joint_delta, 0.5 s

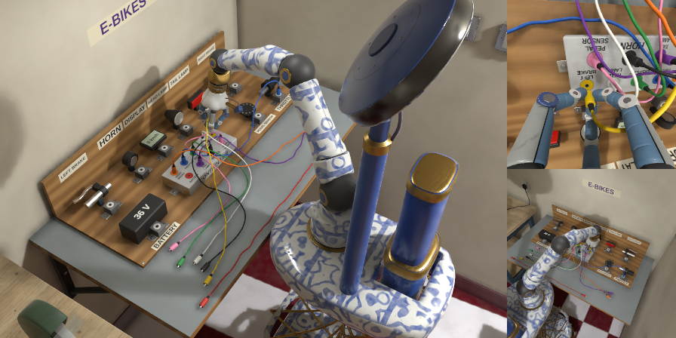R joints 33 40 20 79 -1 60 -77, 594 -140 92, 10 18 -98, 49 85 21, 8, tips 0 -16 146, 8 5 145, -9 5 145. Torso joints 505. Base. Camera -315 997 1387, 38 -58 -72, -84 -54 -1

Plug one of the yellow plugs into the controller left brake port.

R483515488502484487514492t500516491i484490489m517489488 B500500500
